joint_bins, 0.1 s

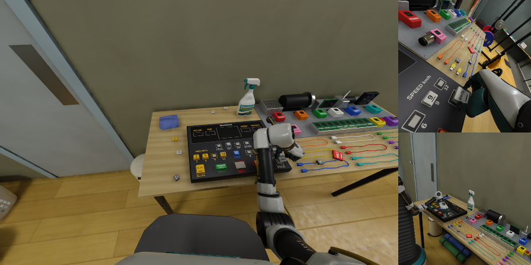R joints 18 8 101 -30 -107 66, 441 -373 91, 1 0 -100, 18 -98 0, 19, tips 14 24 124, 15 70 125, 6 45 63, -10 43 56, -22 42 51. Torso joints 399. Base. Camera 76 1 649, 66 4 -75, 5 -100 0

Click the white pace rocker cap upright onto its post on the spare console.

128 128 128 128 128 128 8 128 128 128 128 128 128 128 128 128 128 128 128 128 128 128 128 128 128 128
